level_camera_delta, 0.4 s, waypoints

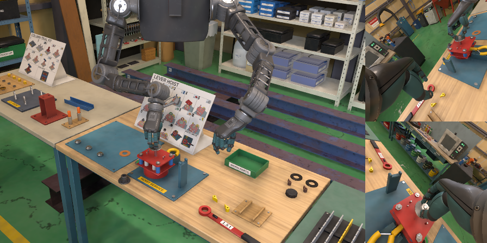R -96 802 1328, 3 100 0, -27 1 -96, 15, tips 15 31 124, 24 59 125, 6 62 125, -10 43 56. L 168 732 1177, 0 100 1, 93 -1 37, 17, tips 15 -25 125, 15 -70 125, 6 -43 74, -10 -40 66. Base. Camera 947, 1 46 89, 100 -2 0

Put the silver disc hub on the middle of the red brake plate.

R500532500499500501485t502515495i498493498m500492497r500500500 L500500500t500500500i500502500m500500500r500500500 B500500500
